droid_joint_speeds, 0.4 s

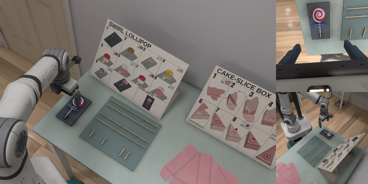R joints -44 2 117 0 61 25, 345 273 166, 0 0 -100, 32 -95 0, 110. Torso joints 375. Camera 150 -272 1053, 41 36 -84, 75 -65 9

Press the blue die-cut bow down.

done
